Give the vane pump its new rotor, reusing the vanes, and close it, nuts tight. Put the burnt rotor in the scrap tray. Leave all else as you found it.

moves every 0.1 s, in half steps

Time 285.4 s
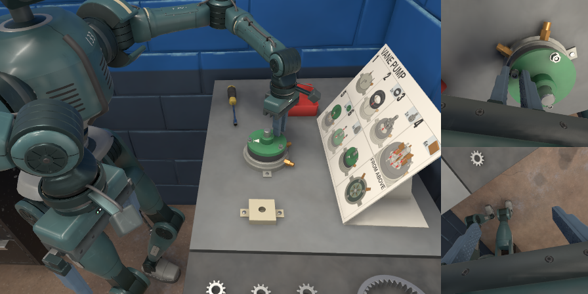C541 R453598316501600500463500407110e382528295 L533641434500600500441500420017e494572496

L499498498500390500500
L500500500501386502500
L500502500499386503500e500500500
L500500500501386502500
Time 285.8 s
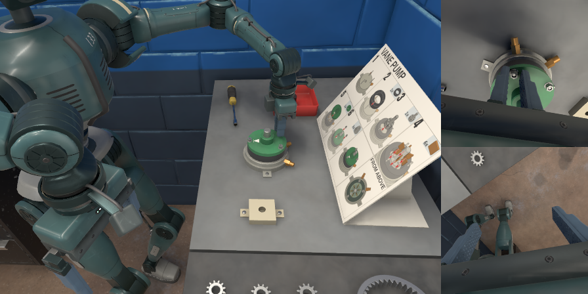C541 R453598315501600500463500407110e382528295 L533641433500600500522500402017e494572496

L500500500501386502500
L500500500500386500500e502496499
L501500502500386500500
L500498500500386500500
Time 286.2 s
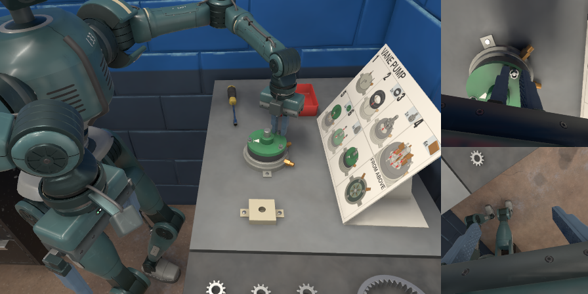C541 R453598315501600500463500407110e382528295 L533641434500600500589500454017e494572496

L500500500501386502500e501500497
L500502500499386503500
L500502500499386503500
L500500500501384502500e500498500
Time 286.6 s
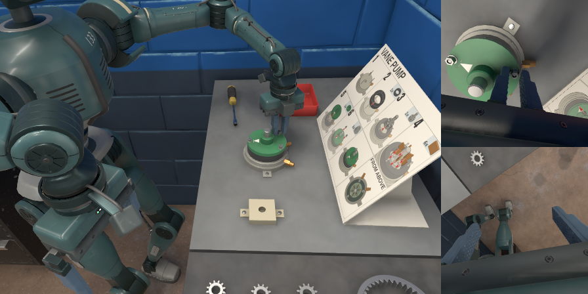C541 R453598315501600500463500407110e382528295 L533641434500600500592500538017e494573496

L500498500500386500500
L500498500500386500500
L500500500501386502500e500498500
L500502500501386502500
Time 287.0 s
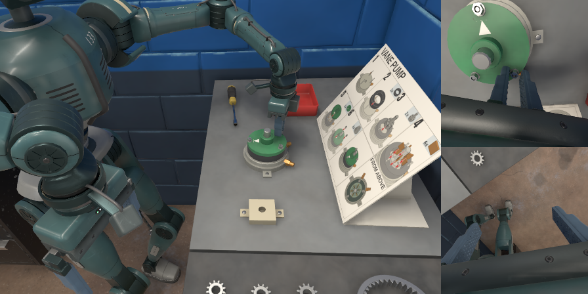C541 R453598316501600500463500407110e382528295 L533641434500600500530500595017e494572496

L500500500500386500500e502494499
L500500500498386501500
L500498500498386501500
L500500500501386502500
